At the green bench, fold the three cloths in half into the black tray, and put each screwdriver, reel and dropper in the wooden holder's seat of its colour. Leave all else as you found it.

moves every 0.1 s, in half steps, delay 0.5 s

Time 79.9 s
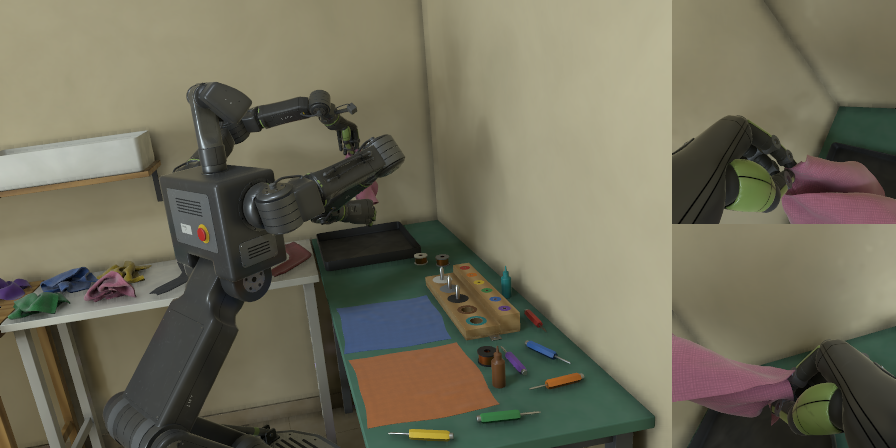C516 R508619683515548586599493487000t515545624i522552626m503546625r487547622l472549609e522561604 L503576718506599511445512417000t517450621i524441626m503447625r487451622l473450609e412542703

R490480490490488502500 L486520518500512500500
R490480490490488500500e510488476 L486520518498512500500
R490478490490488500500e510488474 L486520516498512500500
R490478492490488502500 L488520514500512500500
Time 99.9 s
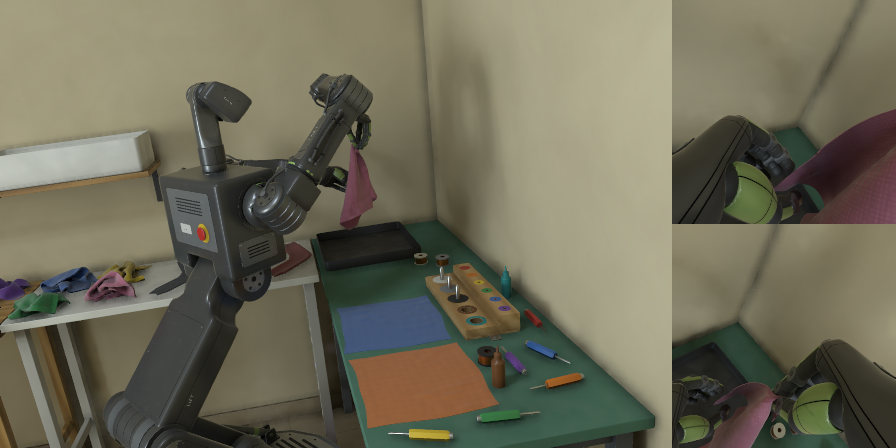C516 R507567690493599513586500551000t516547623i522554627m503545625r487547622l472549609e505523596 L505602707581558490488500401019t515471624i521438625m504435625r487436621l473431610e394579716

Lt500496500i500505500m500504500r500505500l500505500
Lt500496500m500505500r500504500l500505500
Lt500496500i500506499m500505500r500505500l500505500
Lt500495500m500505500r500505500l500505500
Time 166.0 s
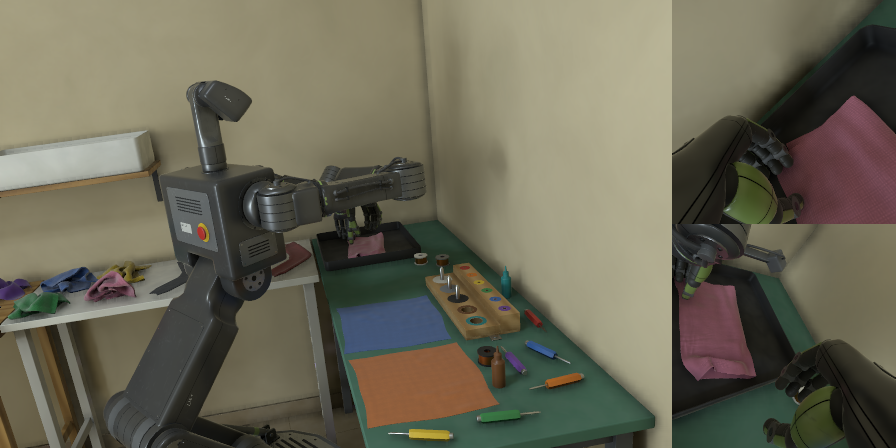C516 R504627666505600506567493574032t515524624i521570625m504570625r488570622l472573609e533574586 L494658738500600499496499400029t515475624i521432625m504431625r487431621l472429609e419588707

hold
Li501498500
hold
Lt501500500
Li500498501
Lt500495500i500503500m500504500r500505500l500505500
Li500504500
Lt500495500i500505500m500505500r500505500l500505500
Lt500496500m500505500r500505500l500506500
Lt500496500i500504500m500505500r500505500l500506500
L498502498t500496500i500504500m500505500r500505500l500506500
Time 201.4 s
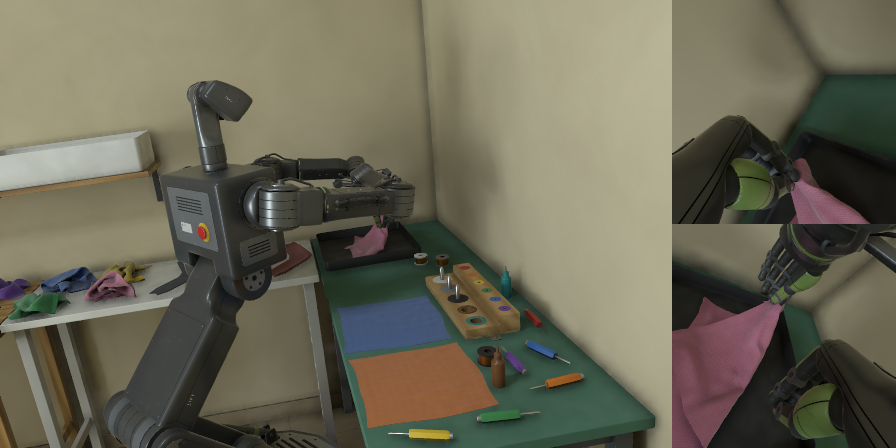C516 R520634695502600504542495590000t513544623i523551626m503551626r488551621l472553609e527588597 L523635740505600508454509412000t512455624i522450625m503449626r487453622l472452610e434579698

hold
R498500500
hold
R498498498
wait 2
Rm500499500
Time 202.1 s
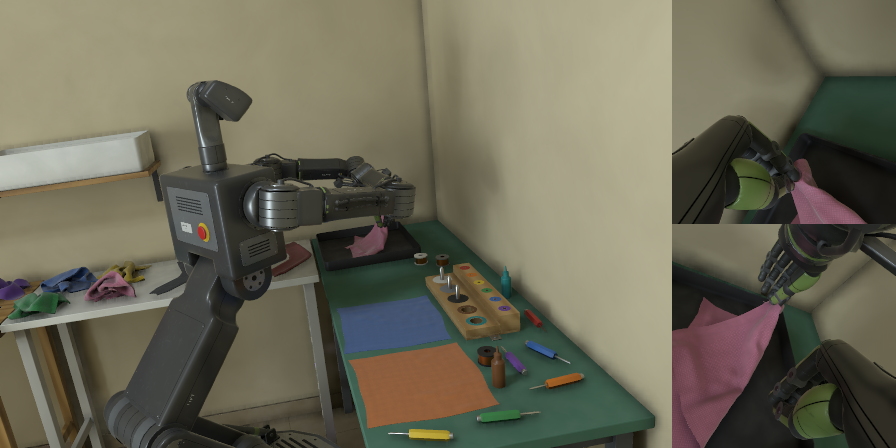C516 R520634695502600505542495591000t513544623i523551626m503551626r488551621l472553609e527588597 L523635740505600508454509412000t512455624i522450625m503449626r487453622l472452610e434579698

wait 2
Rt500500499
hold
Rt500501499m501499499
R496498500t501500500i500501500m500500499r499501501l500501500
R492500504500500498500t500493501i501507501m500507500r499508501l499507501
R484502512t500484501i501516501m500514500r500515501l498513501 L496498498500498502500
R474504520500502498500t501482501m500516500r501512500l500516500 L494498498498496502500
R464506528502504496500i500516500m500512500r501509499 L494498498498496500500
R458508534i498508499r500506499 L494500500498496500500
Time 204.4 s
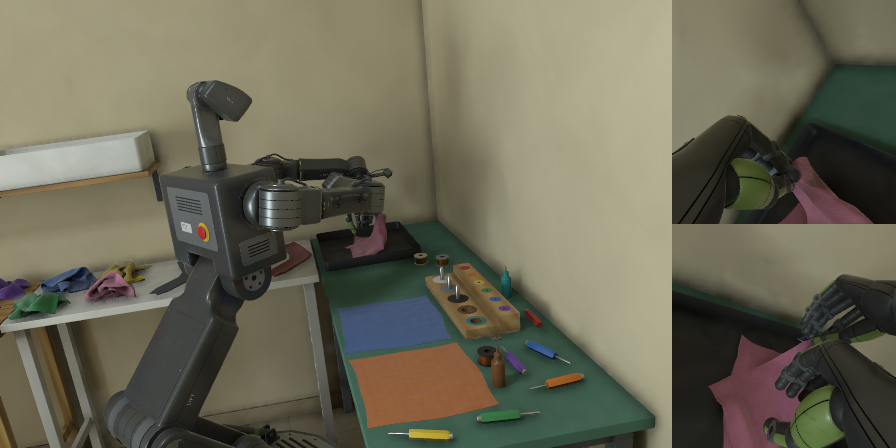C516 R499642716509599506546491588030t515525625i521569625m504569625r488570621l472571610e508590619 L520636741502600505462505408000t512455624i522450625m503449627r487453622l472452610e435580697

R490524516 L496500494500498500500
R494516506502500498500 L496498496
R498508500 L496498498
R500502498
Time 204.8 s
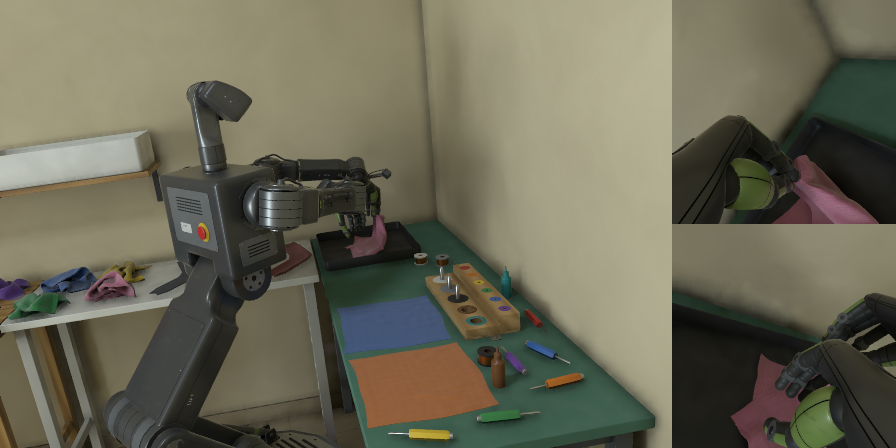C516 R493649726511599506545489588030t515525625i521570625m504569625r488570621l472571610e495591627 L518637741501600504466504406000t512455624i522450625m503449627r487453622l472452610e434580698

hold
hold
hold
hold
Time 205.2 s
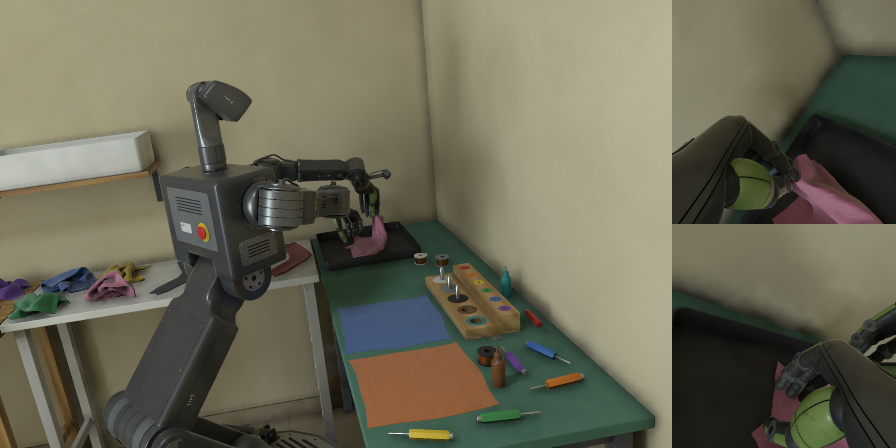C516 R491655730512599507545488588030t515525625i521570625m504569625r488570621l472571610e485594631 L517638741501600503467504406000t512455624i522450625m503449627r487453622l472452610e434580698

hold
R502496494
hold
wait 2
R498498496
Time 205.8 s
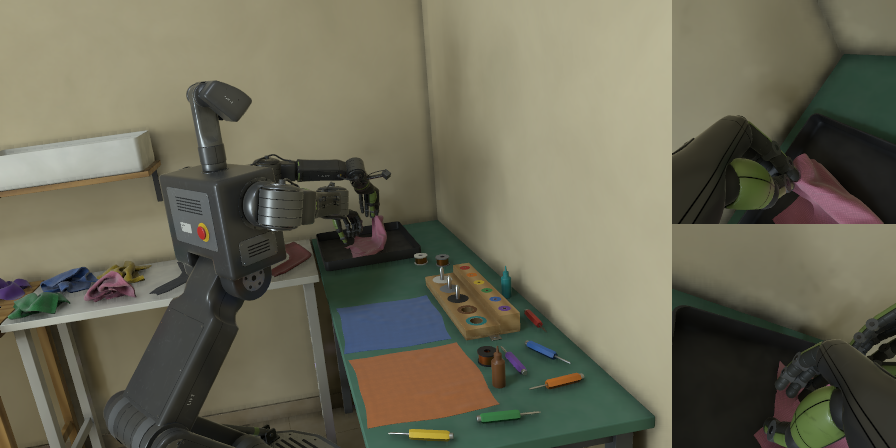C516 R491655731512599507545488588030t515525625i521570625m504569625r488570621l472571610e485594631 L517638741501600504467504406000t512455624i522450625m503449627r487453622l472452610e434580698

R492502492
R490506490
R496504492
R500502496
hold
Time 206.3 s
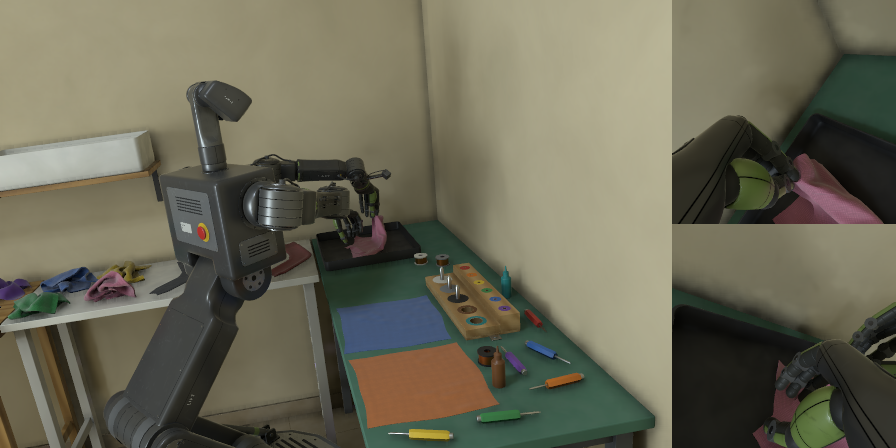C516 R491655730512599507545488588030t515525625i521570625m504569625r488570621l472571610e486594631 L517638741501600504467504406000t512455624i522450625m503449627r487453622l472452610e434580698

R500500496
R500502496
R496502492
R486502484
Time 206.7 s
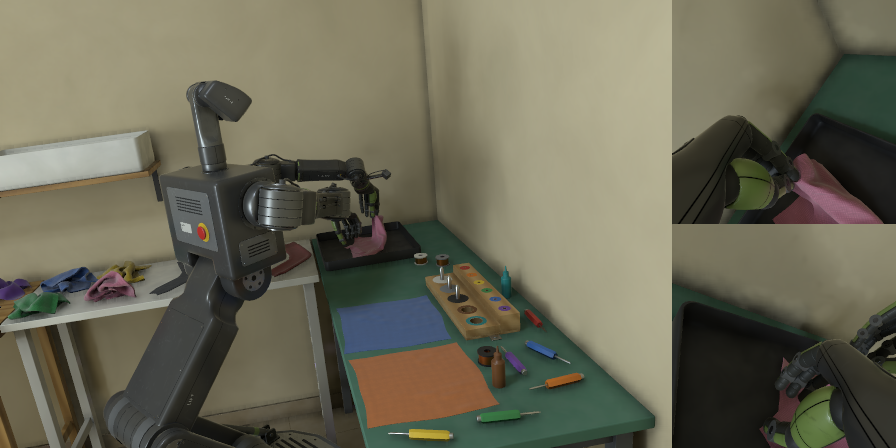C516 R490657729512599507545488588030t515525625i521570625m504569625r488570621l472571610e486595630 L517638741501600504467504406000t512455624i522450625m503449627r487453622l472452610e434580698

R480502478
R476502476
R482500480
hold
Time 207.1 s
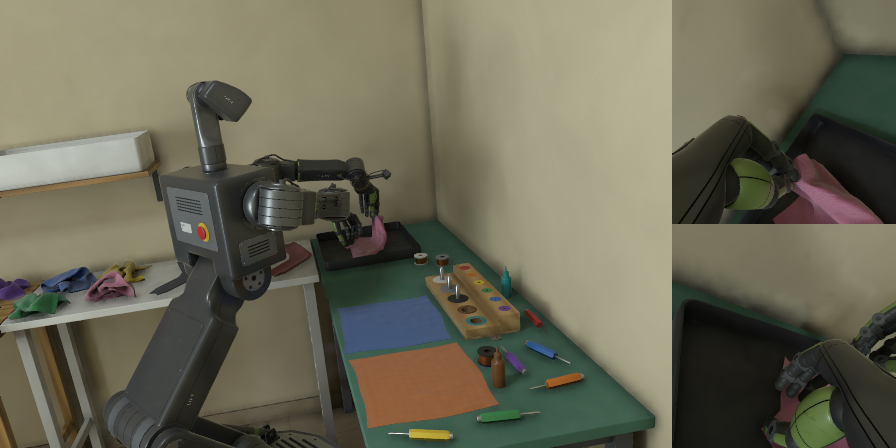C516 R490658729512599507545488588030t515525625i521570625m504569625r488570621l472571610e486595630 L517638741501600504467504406000t512455624i522450625m503449627r487453622l472452610e434580698

R498498496t500499500
hold
Rt500498500
R496498494500498500500 L494500496
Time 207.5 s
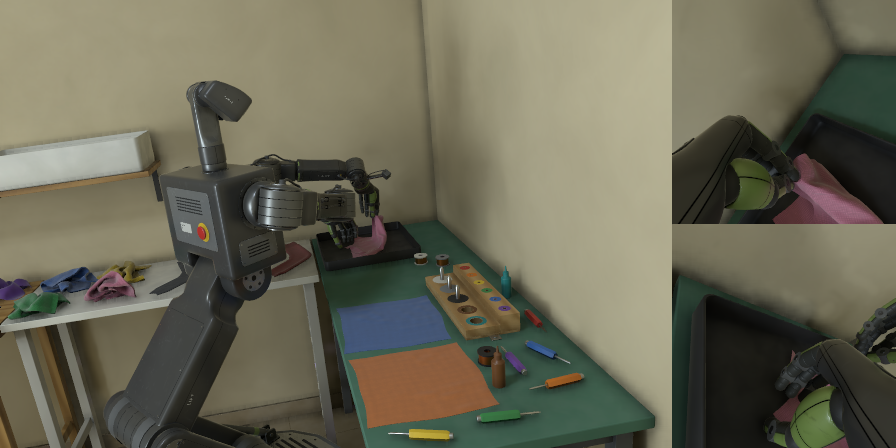C516 R485658726513599507545488588029t515525625i521570625m504569625r488570621l472571610e490596629 L517638741501600504467504406000t512455624i522450625m503449627r487453622l472452610e434580698

R490500490500494500500 L480506496498500500500
R486500488500492502500 L468512498
R484500486500492502500t501498500 L464514498496500500500
R484500486502490500500 L466512496
R486500486502490500500 L468512496496500500500
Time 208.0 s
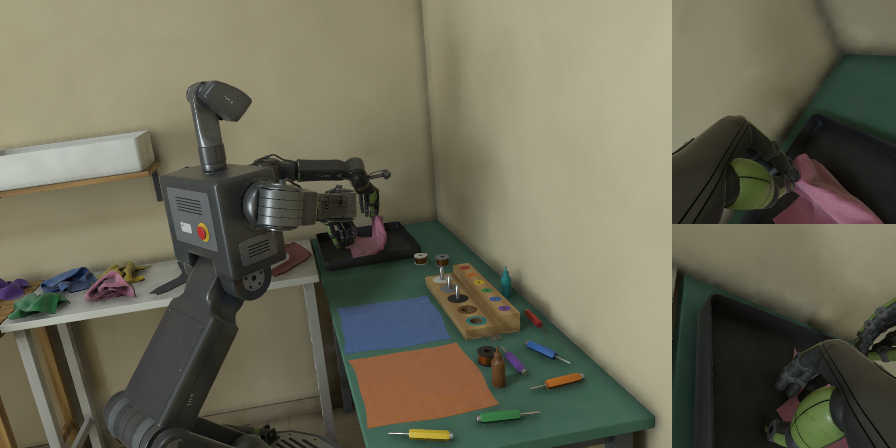C516 R485658725513599507545488588029t515525624i521570625m504569625r488570621l472571610e490596628 L517638741501600503467504406000t512455624i522450625m503449627r487453622l472452610e434580698

R484500486500490500500 L474510496
R484502486500490500500
R486502488500492502500t501497501
Rt501496501
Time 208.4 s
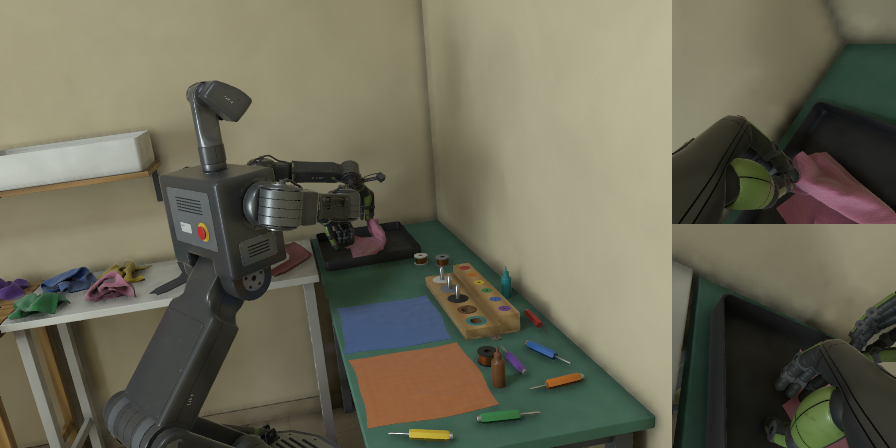C516 R482658723511599508541488590029t515525624i521570625m504569625r488570621l472571610e493596627 L511640741501600502467502406000t512455624i522450625m503449627r487453622l472452610e427581703

Rt501495501
hold
hold
R504490496496500498500t501494501
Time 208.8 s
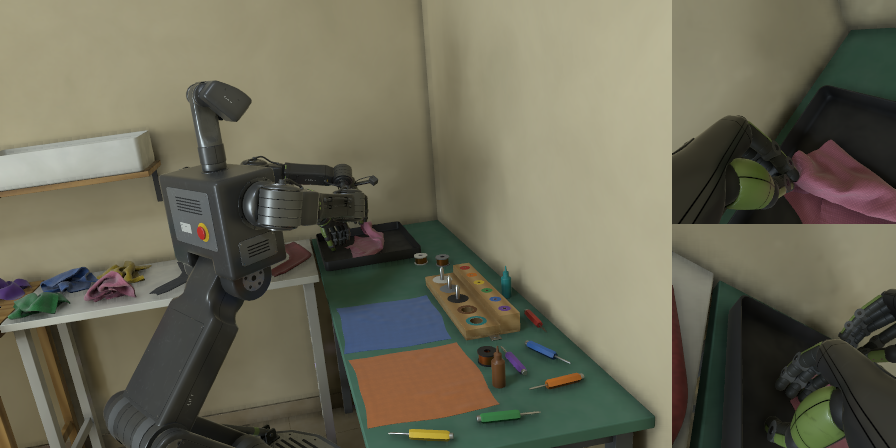C516 R479658721511599509534487593029t515526624i521570625m504569625r488570621l472571610e496596625 L506643741501600500467500406000t512455624i522450625m503449627r487453622l472452610e422581706

R508480496490500496500
R516478494486500494500t500499500
R524484492480498492500t500503500
R530490490478498492500
R530492490480498492500
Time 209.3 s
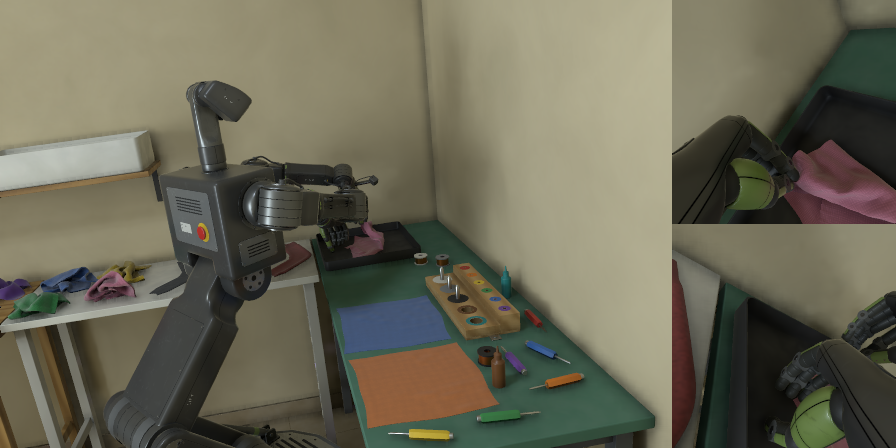C516 R478658721510599509533488594029t515526624i521570625m504569625r488570621l472571610e497596625 L506643741501600500467500406000t512455624i522450625m503449627r487453622l472452610e422581706

R520500494484498492500t499501500
R508506496488498494500
R502508496
R500508498
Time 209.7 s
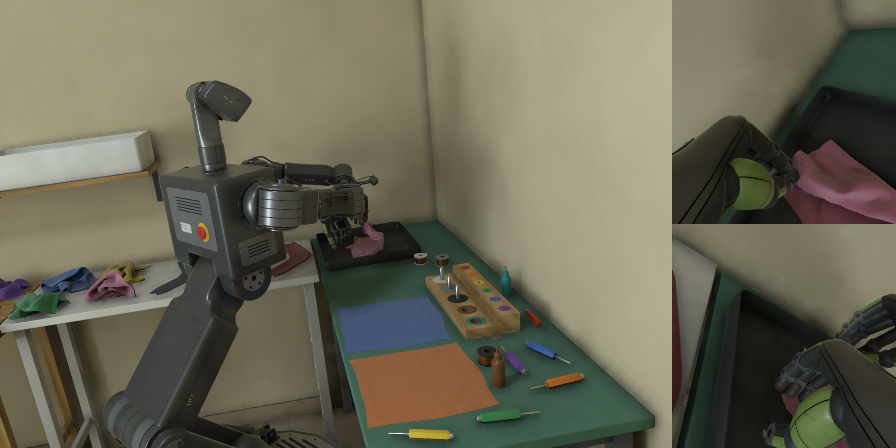C516 R481655719514599498531497595033t516522625i521570625m504569625r488570621l472571610e495592627 L506643741501600500467500406000t512455624i522450625m503449627r487453622l472452610e422581706

R500504498
hold
R500498496
hold
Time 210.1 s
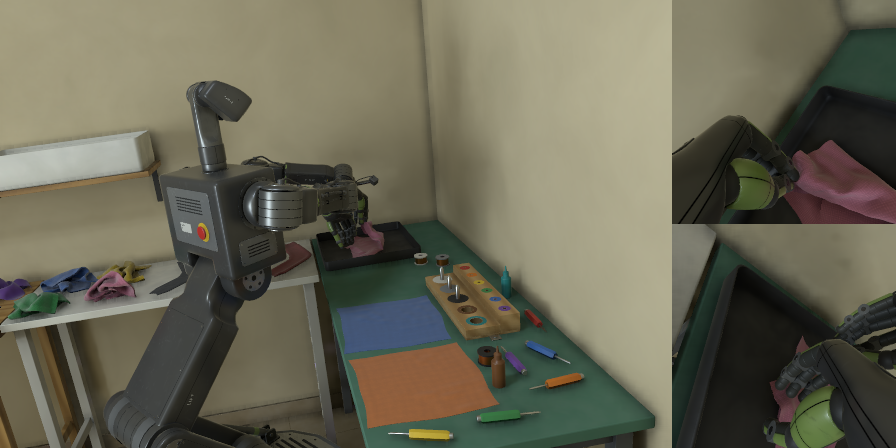C516 R486656718519597486529508595030t515524625i521570625m504569625r488570621l472571610e491591629 L506643741501600500467500406000t512455624i522450625m503449627r487453622l472452610e422581706

hold
hold
R500500496
R500502496
hold
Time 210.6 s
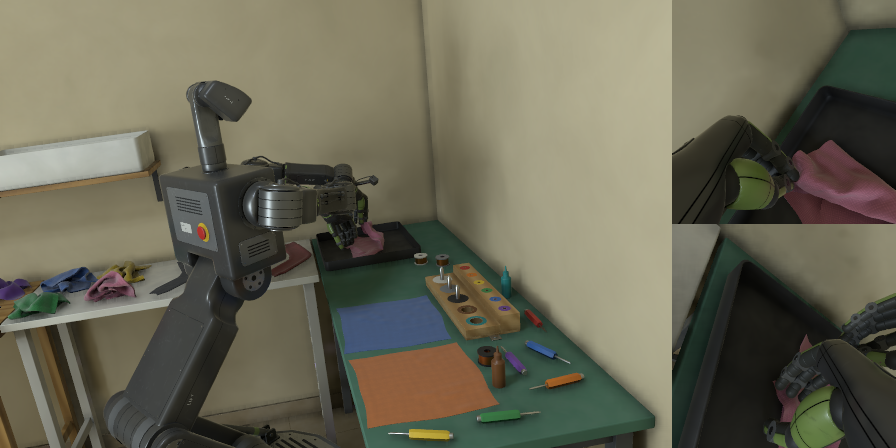C516 R486657718519597485529509595030t515524625i521570625m504569625r488570621l472571610e491591629 L506643741501600500467500406000t512455624i522450625m503449627r487453622l472452610e422581706

R502500498
hold
R500500496
R500500496
R500502496
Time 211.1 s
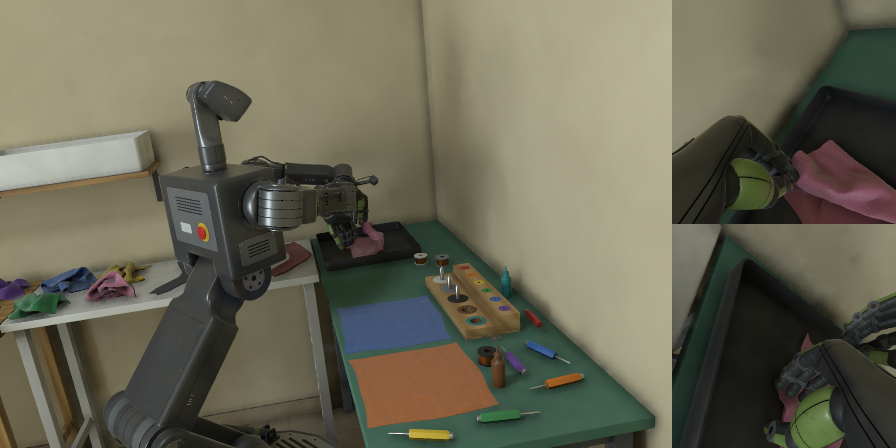C516 R486658718519597485529509595030t515524625i521570625m504569625r488570621l472571610e491592629 L506643741501600500467500406000t512455624i522450625m503449627r487453622l472452610e422581706

hold
hold
R500494496
R502488496i501500501
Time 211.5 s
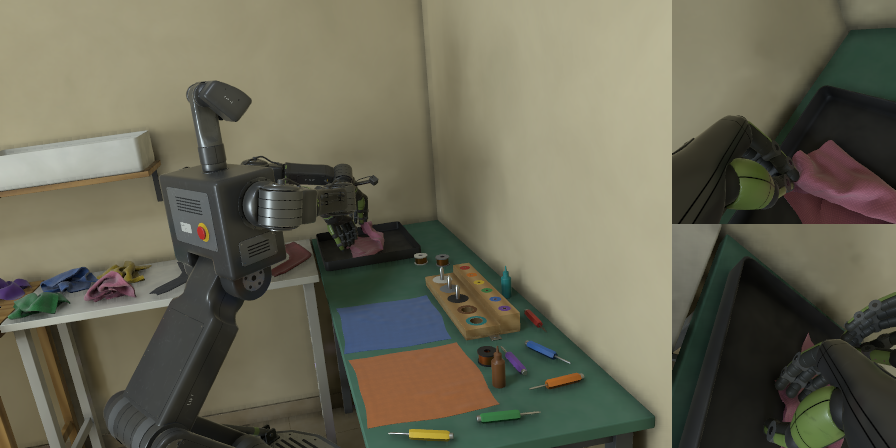C516 R486658718519597485529509595030t515524625i521569625m504569625r488570621l472571610e490592629 L506643741501600500467500406000t512455624i522450625m503449627r487453622l472452610e422581706

R506488496498500496500
R510492496496500490500
R508500496
R502506496i499500500
R500508496
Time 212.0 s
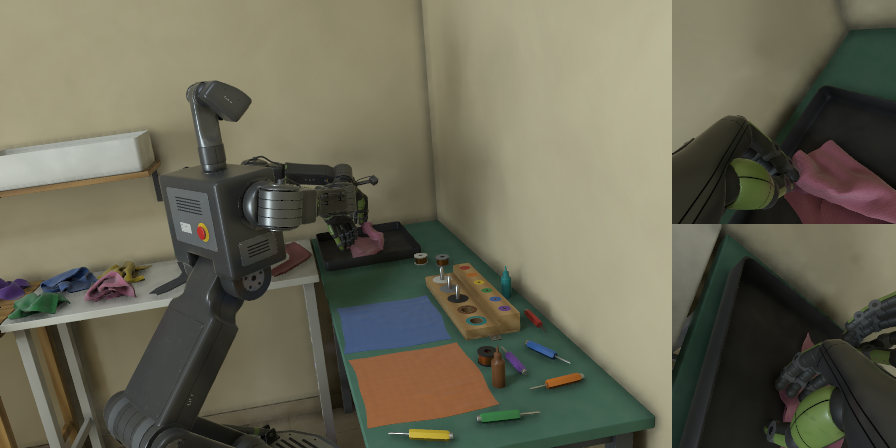C516 R486658718519597485529508595030t515524625i521570625m504569625r488570621l472571610e491592629 L506643741501600500467500406000t512455624i522450625m503449627r487453622l472452610e422581706

R500504498
hold
Ri501501500
hold
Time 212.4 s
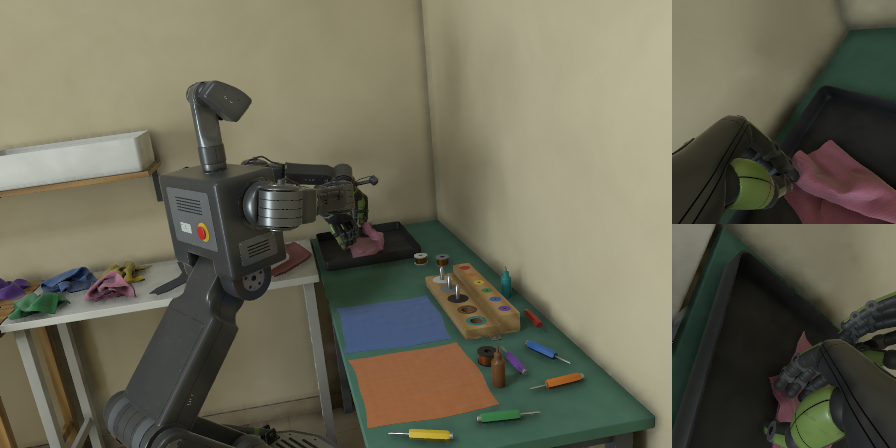C516 R488658717524596483530509595030t515524625i522569626m504569625r488570621l472571610e490591630 L506643741501600500467500406000t512455624i522450625m503449627r487453622l472452610e422581706

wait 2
Ri500502500
R498502494
R492502488500494502500
R486502482500488504500
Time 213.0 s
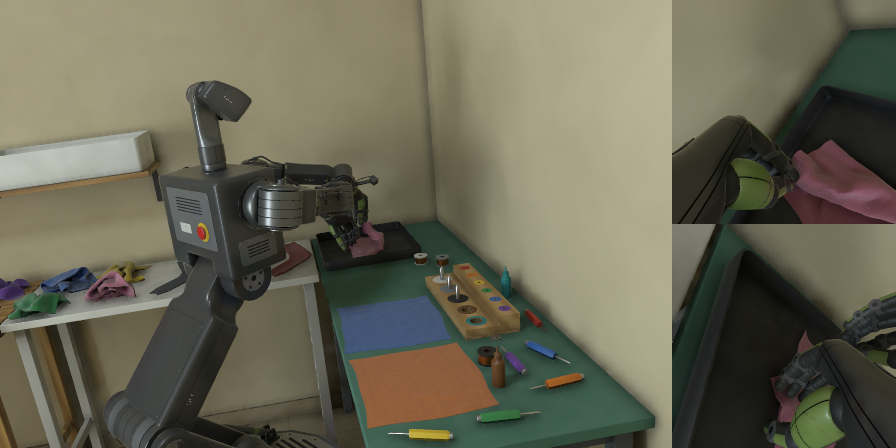C516 R488658718524596484530509595030t515524625i521568625m504569625r488570621l472571610e489592630 L506643741501600500467500406000t512455624i522450625m503449627r487453622l472452610e422581706

R484504480500486506500i501501500
R484504480498486506500
R482504480498486506500
R480504480498484508500i501499501 L498498498
R482504480498484508500
R482506478498486506500i501498501
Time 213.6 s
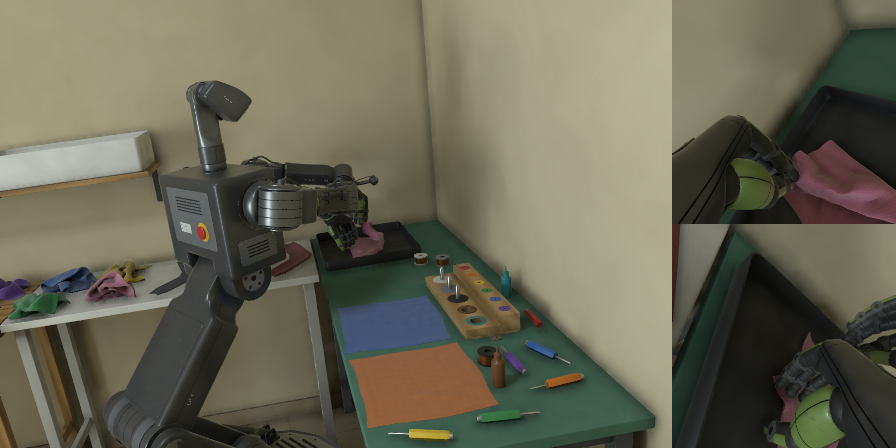C516 R486658716523596486524508597031t515524625i521570625m504569625r488570621l472571610e492591629 L506643741501600500467500406000t512455624i522450625m503449627r487453622l472452610e422581706

R482506478498486506500
R482506480498486506500
R488506486
R494506492498496504500i501499500
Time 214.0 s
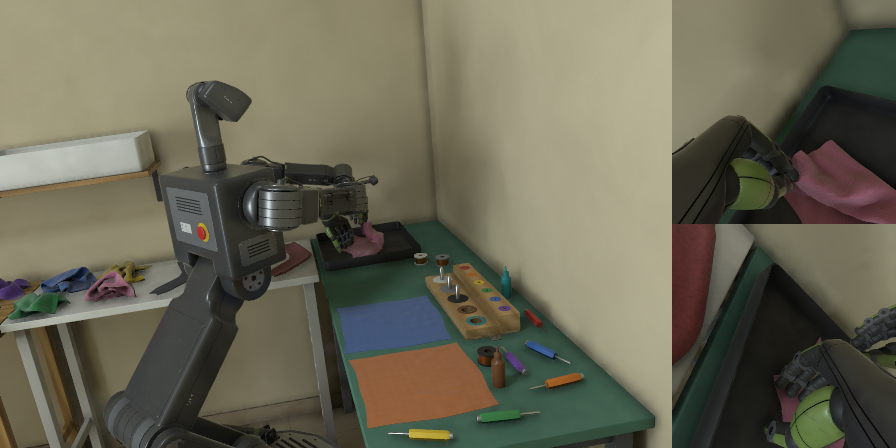C516 R483658713520597489513509599031t515524625i521571625m504569625r488570621l472571610e498591626 L506643741501600500467500406000t512455624i522450625m503449627r487453622l472452610e422581706

R496506494498498502500
hold
hold
R498494494
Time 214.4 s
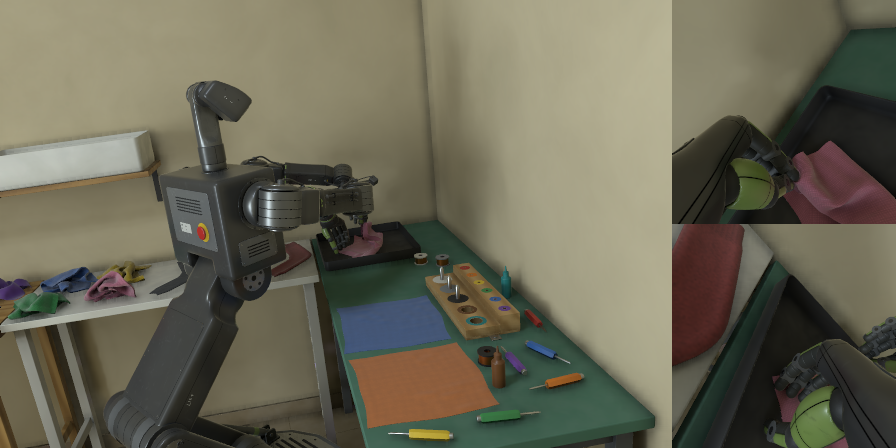C516 R480657710518598492503508600030t515524625i521569626m504569625r488570621l472571610e502592623 L506643741501600500467500406000t512455624i522450625m503449627r487453622l472452610e422581706

R502484496498500502500
R516482508504498508500i500501499
R526488518508496514500
R530496518510496518500i499501500
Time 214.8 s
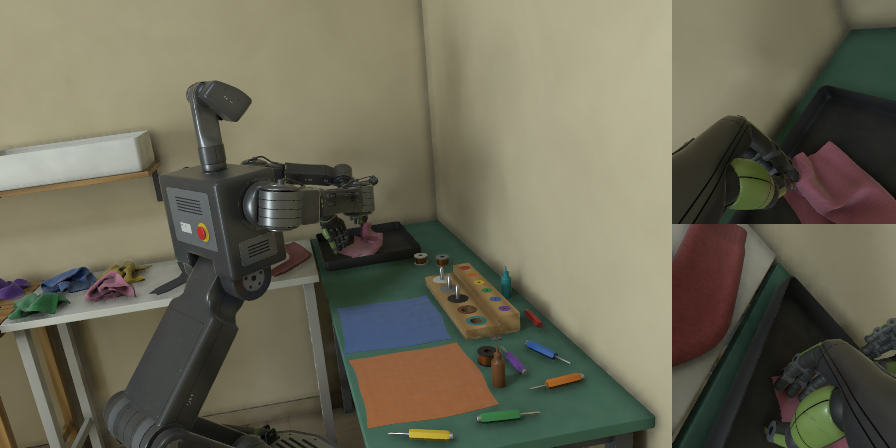C516 R479657710518598492503508600030t515524625i521569626m504569625r488570621l472571610e503592622 L506643741501600500467500406000t512455624i522450625m503449627r487453622l472452610e422581706

R528500516510496518500
R516506508506498512500
R506506502
R500502500
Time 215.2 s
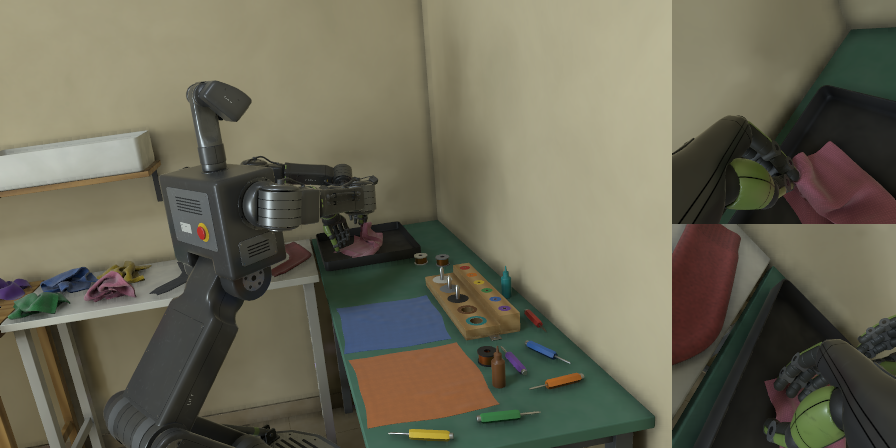C516 R481655711513599493501507600030t515524625i522569625m504569625r488570621l472571610e504591622 L506643741501600500467500406000t512455624i522450625m503449627r487453622l472452610e422581706

R498500498
hold
hold
R506498498
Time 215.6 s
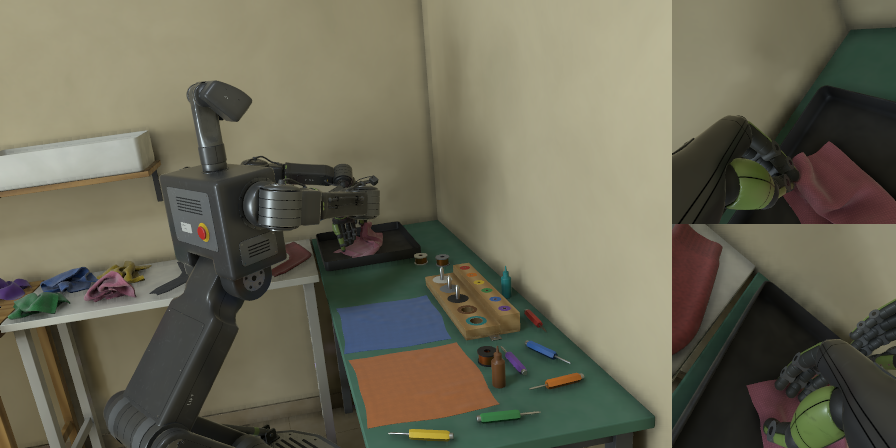C516 R486656715503600499499501600030t515524625i521570626m504569625r488570621l472571610e506594619 L506643741500600500467500406000t512455624i522450625m503449627r487453622l472452610e422581706

R512500500
R508502498
R502504498
hold
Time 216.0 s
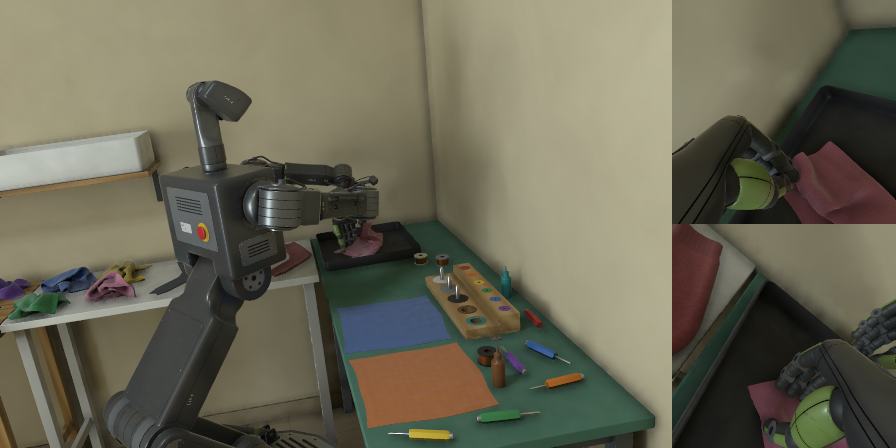C516 R486657715503600499499501600030t515524625i521569626m504569625r488570621l472571610e506594620 L506643741501600500467500406000t512455624i522450625m503449627r487453622l472452610e422581706

hold
R498498496
hold
hold
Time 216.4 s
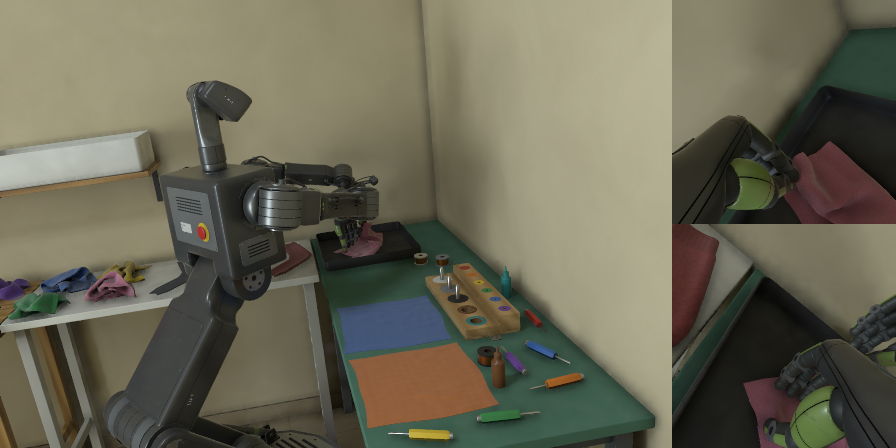C516 R487658715503600499499501600030t515524625i521569626m504569625r488570621l472571610e506594620 L506643741501600500467500406000t512455624i522450625m503449627r487453622l472452610e422581706

hold
R500500496
R500502498
R500504496
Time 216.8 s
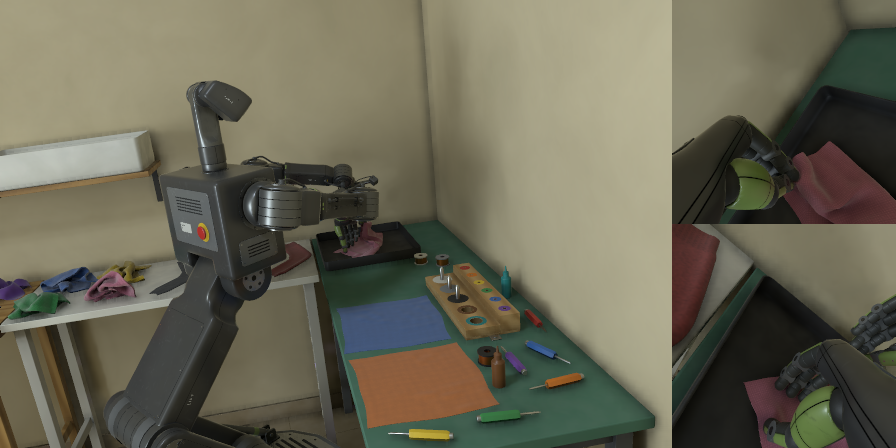C516 R487658715503600499499501600030t515524625i521569625m504569625r488570621l472571610e505595620 L506643741501600500467500406000t512455624i522450625m503449627r487453622l472452610e422581706

R500504496
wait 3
R502506496
Rt501500499
R500504496
hold
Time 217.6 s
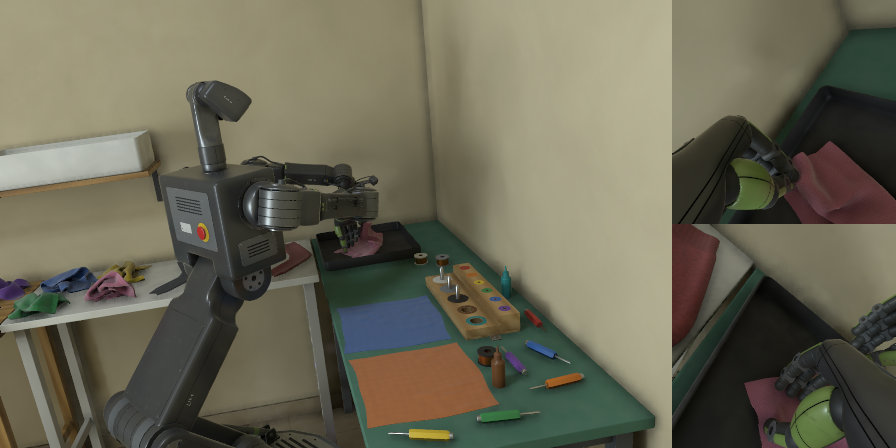C516 R487658716503600500499501600030t515524625i521569625m504569625r488570621l472571610e505595620 L506643741501600500467500406000t512455624i522450625m503449627r487453622l472452610e422581706

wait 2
Rt500503501i500496500m500495500r500496500l501494500
hold
Rt499504500i500495500m500495500r500496500l500495500
Rt500505500i500495500m500495500r500496500l500494500
Rt500505500i500495500m500495500r500496500l500494500
Rt500504500i500495500m500495500r500496500l500494500
R500506494t500505500i500495500m500495500r500496500l500494500
